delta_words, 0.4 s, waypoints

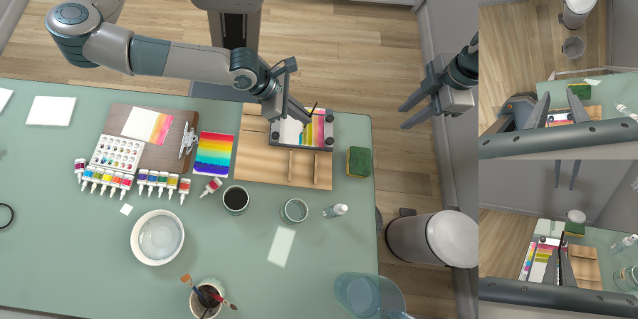R 186 635 337, 71 70 -10, -12 -1 -99, 5. L 439 593 317, 0 100 0, -8 0 -100, 40. Base. Camera 770, -1 95 32, 100 1 0

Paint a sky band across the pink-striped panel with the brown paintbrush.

R right 5 down 3 away 46 tipaway 1 close 5 L right 0 B500500500
